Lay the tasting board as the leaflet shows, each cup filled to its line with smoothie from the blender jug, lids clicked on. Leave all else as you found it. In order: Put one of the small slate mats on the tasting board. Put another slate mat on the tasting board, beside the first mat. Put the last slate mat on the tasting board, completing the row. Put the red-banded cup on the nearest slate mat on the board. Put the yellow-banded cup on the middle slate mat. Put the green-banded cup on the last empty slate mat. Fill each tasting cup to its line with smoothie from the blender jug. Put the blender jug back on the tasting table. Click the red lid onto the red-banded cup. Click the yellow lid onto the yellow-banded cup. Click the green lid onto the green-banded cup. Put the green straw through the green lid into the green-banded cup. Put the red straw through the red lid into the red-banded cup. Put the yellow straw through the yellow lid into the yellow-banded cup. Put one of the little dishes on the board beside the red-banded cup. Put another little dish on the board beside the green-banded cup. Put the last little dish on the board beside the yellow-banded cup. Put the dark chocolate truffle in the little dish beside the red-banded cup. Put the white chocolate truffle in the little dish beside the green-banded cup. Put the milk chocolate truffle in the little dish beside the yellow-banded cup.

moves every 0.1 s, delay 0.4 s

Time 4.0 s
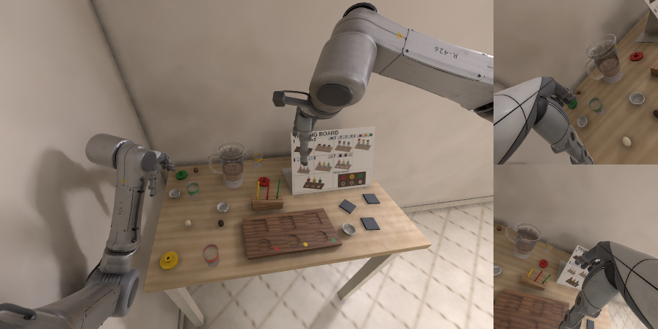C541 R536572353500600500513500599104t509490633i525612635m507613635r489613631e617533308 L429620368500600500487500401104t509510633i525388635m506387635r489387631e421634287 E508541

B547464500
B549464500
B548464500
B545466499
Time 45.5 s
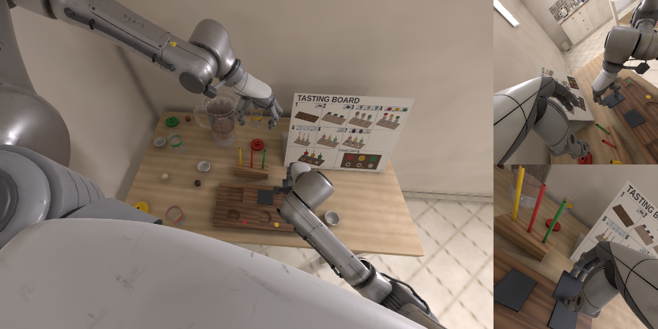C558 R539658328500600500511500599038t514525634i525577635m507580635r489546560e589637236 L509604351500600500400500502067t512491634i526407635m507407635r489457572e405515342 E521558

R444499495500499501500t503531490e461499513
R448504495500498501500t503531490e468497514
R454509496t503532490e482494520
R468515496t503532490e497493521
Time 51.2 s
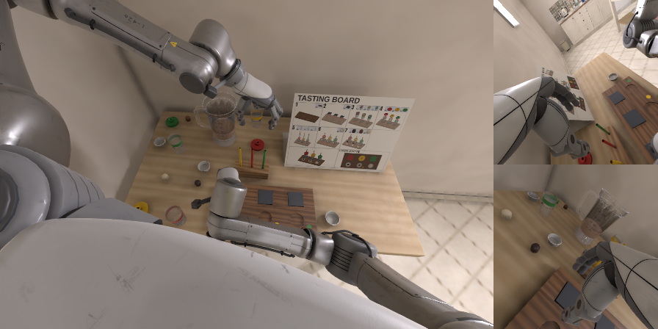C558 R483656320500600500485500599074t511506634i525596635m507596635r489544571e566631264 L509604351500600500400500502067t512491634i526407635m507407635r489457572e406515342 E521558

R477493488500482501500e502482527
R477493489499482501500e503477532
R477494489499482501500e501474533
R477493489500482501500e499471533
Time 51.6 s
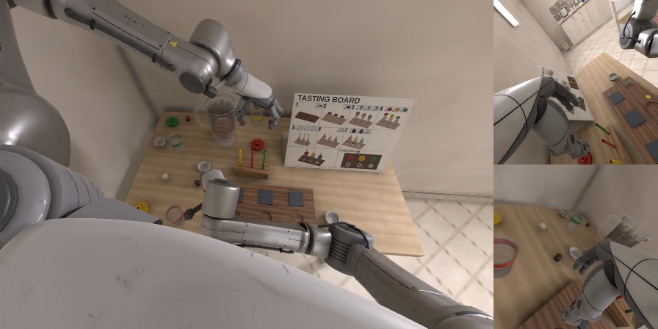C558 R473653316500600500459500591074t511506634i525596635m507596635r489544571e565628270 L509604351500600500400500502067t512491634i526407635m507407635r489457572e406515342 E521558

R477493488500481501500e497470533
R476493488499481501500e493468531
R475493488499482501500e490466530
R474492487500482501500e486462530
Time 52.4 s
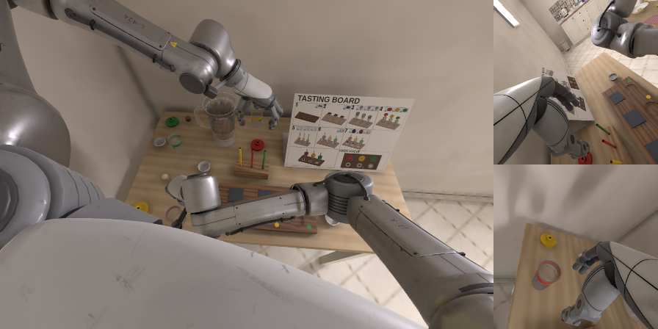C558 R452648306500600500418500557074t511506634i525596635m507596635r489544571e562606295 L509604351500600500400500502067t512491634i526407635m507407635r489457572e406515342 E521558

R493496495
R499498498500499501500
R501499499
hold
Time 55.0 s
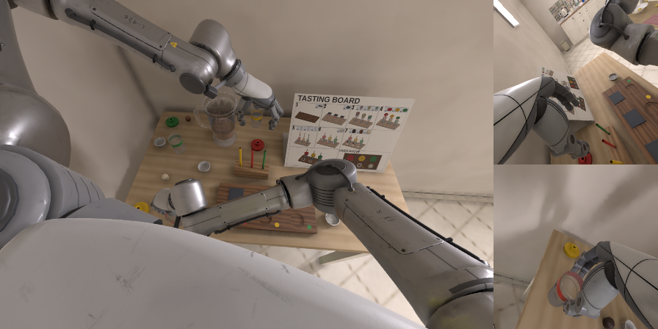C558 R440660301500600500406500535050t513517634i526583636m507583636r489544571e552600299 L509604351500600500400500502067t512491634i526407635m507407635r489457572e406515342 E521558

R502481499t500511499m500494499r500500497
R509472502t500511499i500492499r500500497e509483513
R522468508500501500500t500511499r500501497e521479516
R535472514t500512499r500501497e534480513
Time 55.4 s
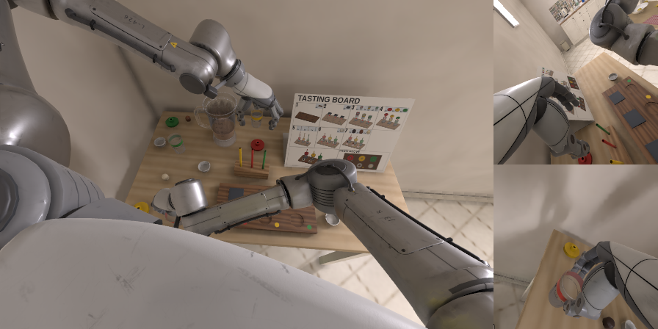C558 R440660301500600500406500535048t513518634i525583635m507582635r489544568e552600299 L509604351500600500400500502067t512491634i526407635m507407635r489457572e406515342 E521558

R545480518500502500500t501512498r500501497e543482509
R550487520t501512498r500501497
R551490521500502499500t501512498
R552491522t501512498r500501499
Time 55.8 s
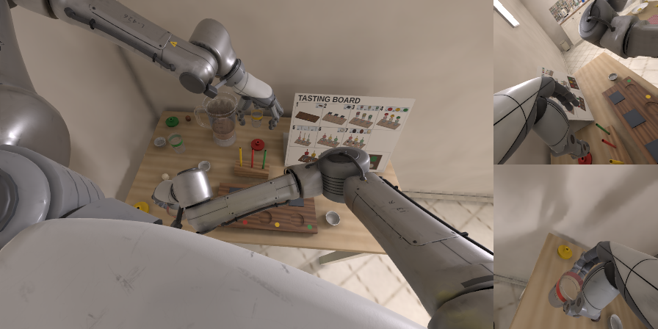C558 R446648304500600500407500536048t513517634i526582636m507581635r489544564e557594303 L509603351500600500400500502067t512491634i526407635m507407635r489457572e406515342 E521558

R551493521499501499500t501512498r500501499
R549497520499502500500t501512499
R547503519500502500500t501512499
R538510515t501512499
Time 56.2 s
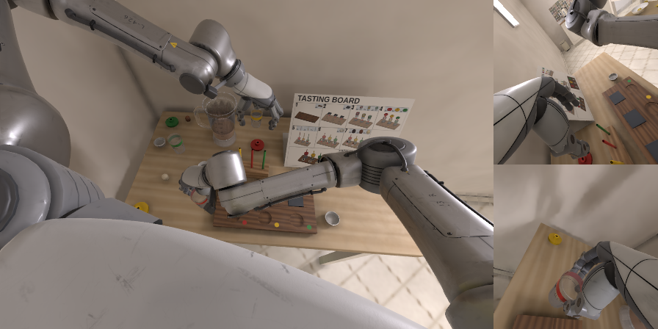C558 R466643313500600500407500538048t513517634i526582636m507581635r489546561e576588305 L509604351500600500400500502067t512491634i526407635m507407635r489457572e405515342 E521558

R525516509t501512498
R512515504500501499500t501512498
Rt501512498
R501501499t501512499
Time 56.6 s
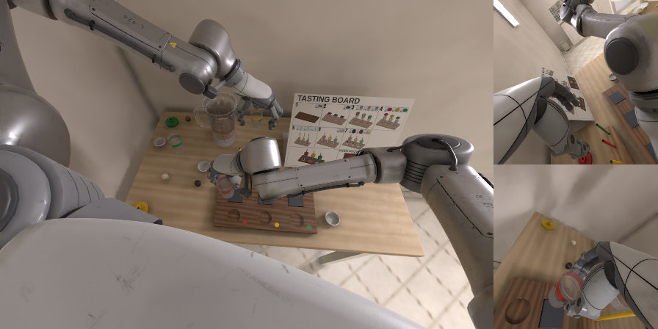C558 R487643322500600500408500540048t513517634i526582636m507581635r489546560e595582302 L509604351500600500400500502067t512491634i526407635m507407635r489457572e405515342 E521558

Rt501512499
Rt501512499
R501503498t501512498
R500509497t501512498
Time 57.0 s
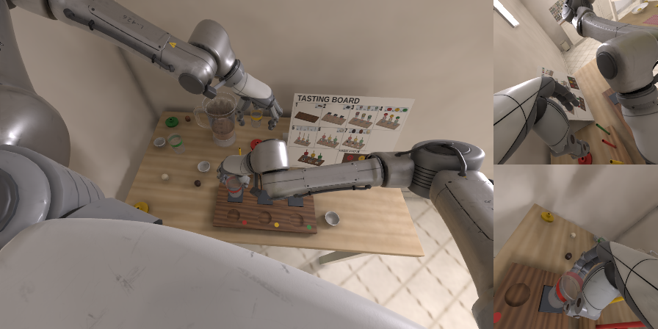C558 R491648324500600500409500541048t513517634i526582636m507581635r489546560e600583300 L509604351500600500400500502067t512491634i526407635m507407635r489457572e405515342 E521558

R500513497
R500513498
R500509498
hold
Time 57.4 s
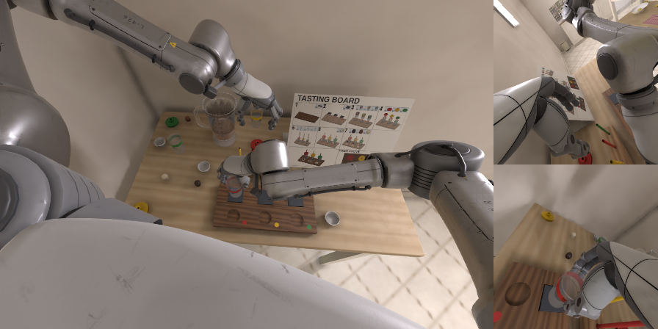C558 R491649324500600500409500541048t513517634i526582636m507581635r489546560e600583300 L509604351500600500400500502067t512491634i526407635m507407635r489457572e405515342 E521558

hold
hold
Rt501509499i499495499m500497499 L501505509t500502500i500498500m500498500
Rt500503500i500498500m500499500 L502511522t500503500i500497500m500497500
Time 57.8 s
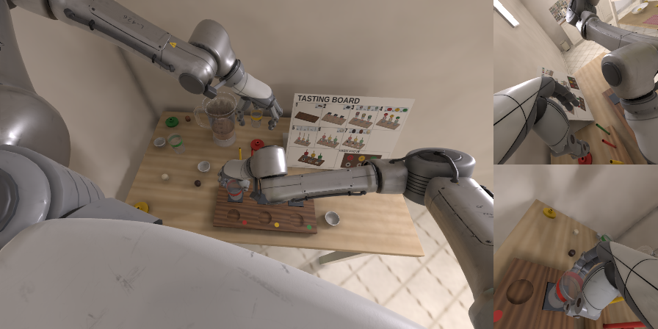C558 R491654324500600500409500541048t513517634i526582636m507581635r489546560e599587298 L509604351500600500400500502067t512491634i526407635m507407635r489457572e405515342 E521558

R501501499t500499500i500501500m500501500 L503517535
L504520544
R501500499i500501500m500501500 L504522549500499500500
Rt500499500i500501500m500501500 L504522550501498500500
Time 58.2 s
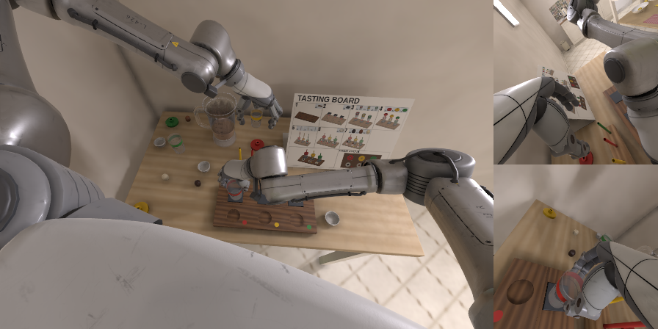C558 R491654324500600500409500541048t513517634i526582635m507581635r489546560e599587298 L509605354500600500400500502069t512492634i526406635m507406635r489457572e406515342 E521558

Rt500497500i500503500m500503500 L503522550501495500500
R500497498t499494500i500507500m500508500r500499503e500494503 L503522550501491501500e522525512
R500488498t499492500i500509500m500510500r500499506 L503523550501489501500e524524512
R501477499t499495500r500499506 L504523551502488500500e524526511
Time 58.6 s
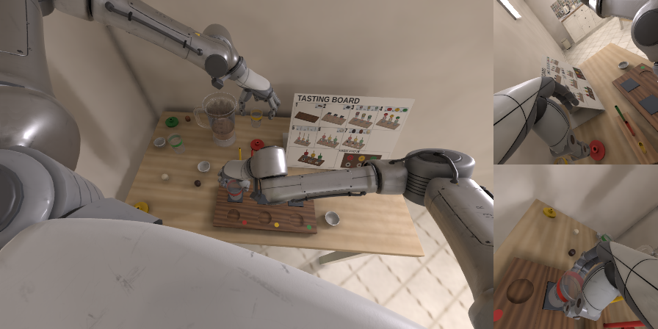C558 R491654324500600500409500541051t513516634i526583636m507582635r489546560e599588298 L510614373500600499400500502073t511494634i526405635m507404635r489457572e413519347 E521558

R505468499t500498500r500499506 L504524550502487500500e525528510
R511465499r500499505 L503525549501487500500e527532509
R527473499r500499504 L503529544501488500500e529534508
R542484500 L503531537502490500500
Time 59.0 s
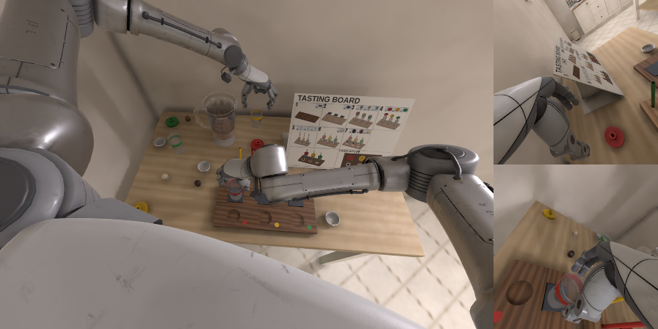C558 R491651324500600500409500541067t512509634i526592636m507591635r489545564e599585299 L511624395500600499401499489073t511494634i526405635m507404635r489457572e421529352 E521558

R551495500 L503529524502492501500
R554502500 L502523512502494501500
R553505499499503500500 L500513503
R552505499500506500500
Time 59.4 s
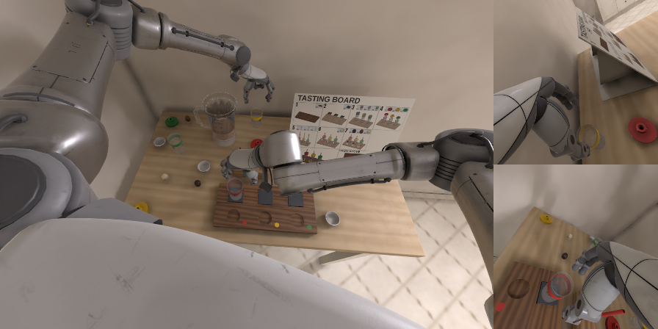C558 R499639324500600500409500541069t512508634i526593636m507593635r489544571e606575300 L512636415500600498404500472073t511494634i526405635m507404635r489457572e432542356 E521558

R552506499500509500500
R553506501500511500500e531492466
R553506501499513499500
R553506500499514499500 L501499499
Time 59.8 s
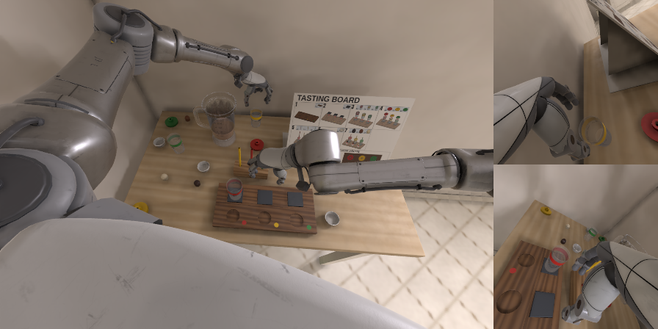C558 R520640325500600500410500543069t512508634i526593636m507593635r489544571e623569290 L512645421499600499406499466073t511494634i526405635m507404635r489457572e437551356 E521558

R553506500500514500500
R552505500500514500500
R549505500500512499500
R544505500500510499500
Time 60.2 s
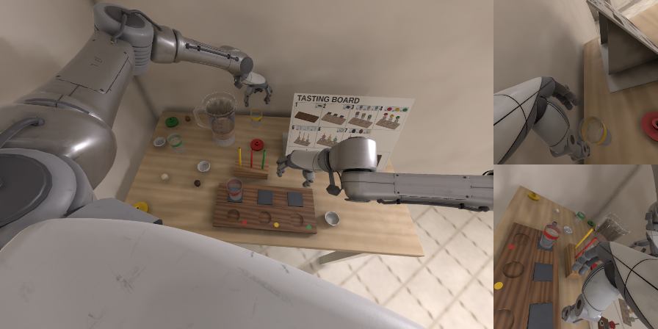C558 R543643326500600499419500558069t512508634i526593636m507593635r489544571e637567275 L512645421499600500406499466073t511494634i526405635m507404635r489457572e437551357 E521558

R535504500500508499500
R526503500500506499500
R513501500
hold
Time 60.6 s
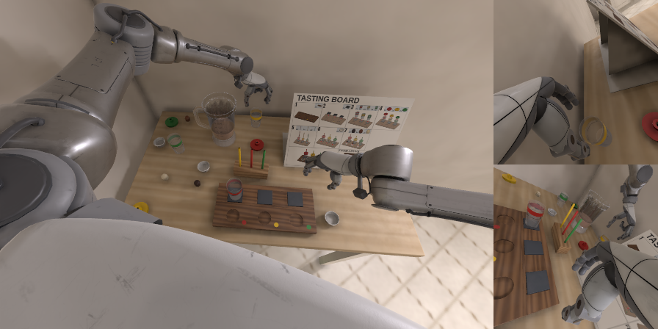C558 R564645327500600499431500572069t512508634i526593636m507593635r489544571e646565258 L512645421499600500406499466073t511494634i526405635m507404635r489457572e437551357 E521558

R500499499
hold
hold
R499499499
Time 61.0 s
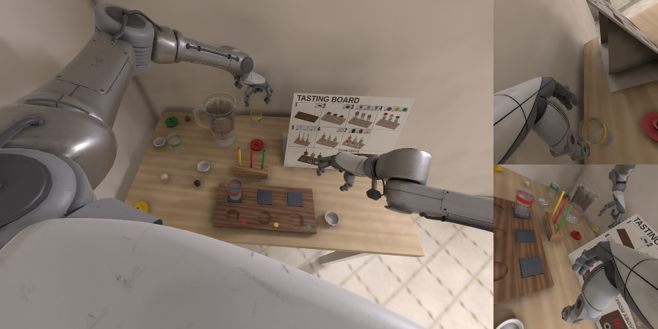C558 R574646327500600499436500577069t512508634i526593636m507593635r489544571e650563251 L512645421499600500406499466073t511494634i526405635m507404635r489457572e437551357 E521558

R498499499 L500498498
R497499500
hold
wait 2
L499508497
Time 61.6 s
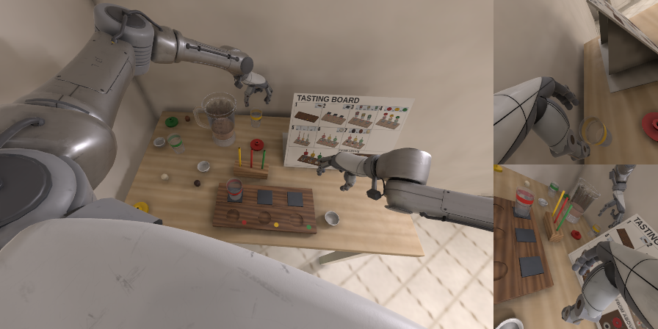C558 R574646327500600499436501577069t512508634i526593636m507593635r489544571e650563251 L512645421499600500406499466073t511494634i526405635m507404635r489457572e437551357 E521558

L497519496
L497526496
L498525497
L499522498e511522498
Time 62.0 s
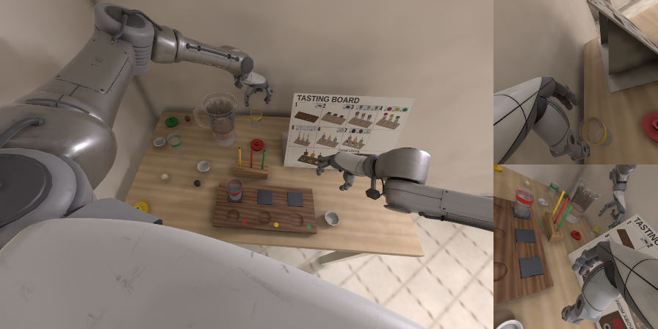C558 R573646327500600499436501577069t512508634i526593636m507593635r489544571e650564252 L512645421499600500406499466073t511494634i526405635m507404635r489457572e437551357 E521558

L499518498e511517498
L499509498
L500502498
hold
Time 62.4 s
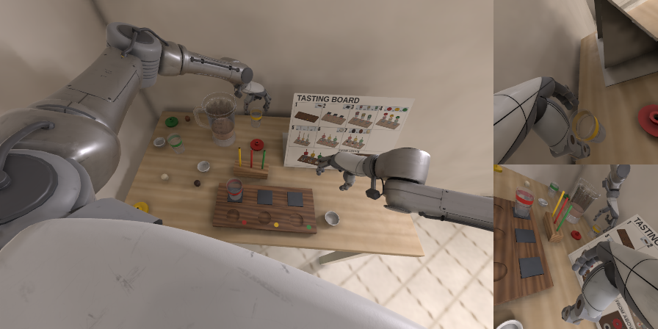C558 R573646327500600499436501577069t512508634i526593636m507593635r489544571e650564252 L512656420499600500406499466073t511494634i526405635m507404635r489457572e438558356 E521558

hold
L499499498t500499500i500502500m500502500
Lt501496500i500506500m500505500
Lt501492500i500509500m500508500
Lt502490500i500510500m500510500
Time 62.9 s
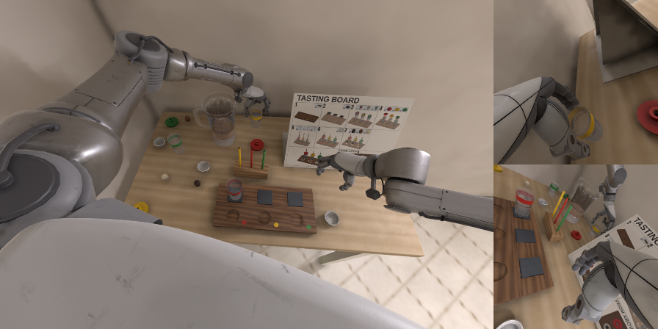C558 R573646327500600499436501577069t512508634i526593636m507593635r489544571e649564252 L511660420499600500406499466073t511494634i526405635m507404635r489457572e440562356 E521558

Lt502490500i500506500m500511500
Lt501497500i500505500m500505500
Lt500502500i500501500m500501500
Lt500497500i500502500m500501500r500499499
Lt501491499i500503500m500503499r500500497
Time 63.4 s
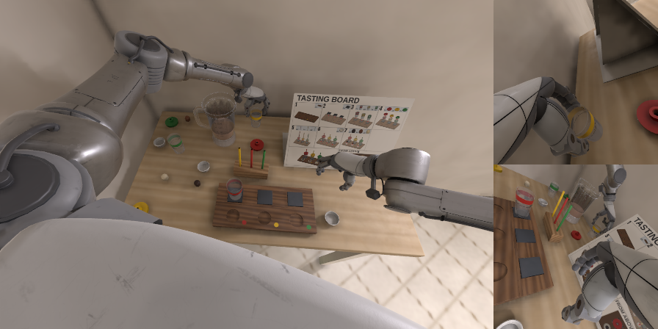C558 R573646327500600499436501577069t512508634i526593636m507593635r489544571e649564252 L511660420499600500406499466057t513486634i526414635m507413635r489457572e440562356 E521558

Lt501488498i499505499m500505498
L500496498t500490498r500500497
L500486496t500489499i499508499m500507499r500500497
L501474493500501500500t500489499r500500497
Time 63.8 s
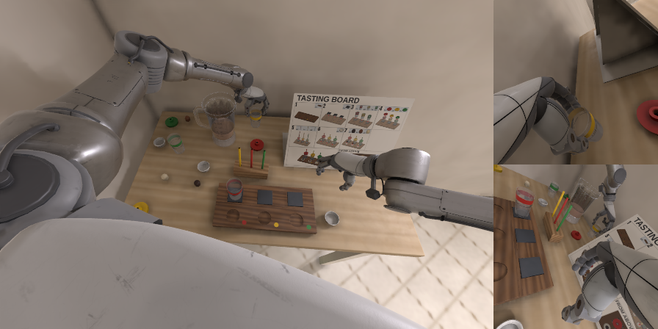C558 R573646327500600499436501577069t512508634i526593636m507593635r489544571e649564252 L511660420499600500406499466051t513484634i526417635m507417635r489457571e440562356 E521558

R499499498 L504463483500503500500t500489499r500499497
L506457472500504500500t500488498i500506499r500499497e489458503
Re499500503 L508454466500505500500t500488498r500499497e490452501
L509454464500506500500t500488498r500499497e492455498
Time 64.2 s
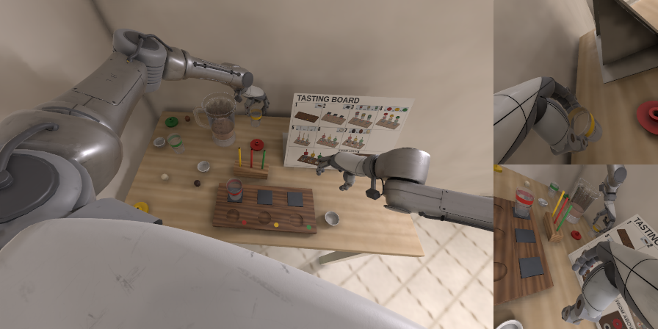C558 R573646327500600499436501577069t512508634i526593636m507593635r489544571e649564252 L511658420499600500406499466048t513482634i525417635m507418635r489457567e439560356 E521558

L509453464499507500500t500488499e492460496
L509454464499507500500t500488499r500499498
L511456462499507500500t500488499r500499499
L514461459499507500500t500488499r500499499
